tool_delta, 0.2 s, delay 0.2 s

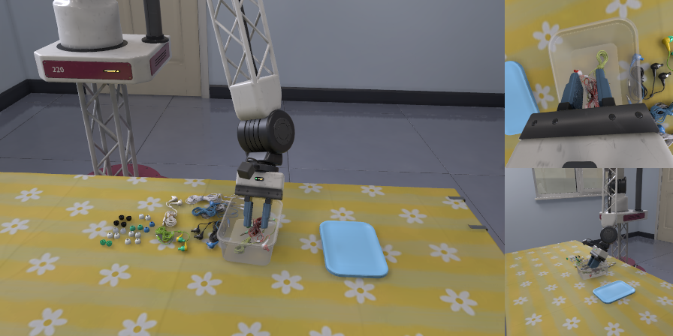R 17 503 671, -9 81 -58, -99 0 17, 24. Camera 558, 1 49 87, 100 -2 0

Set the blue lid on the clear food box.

R529486455501502499526
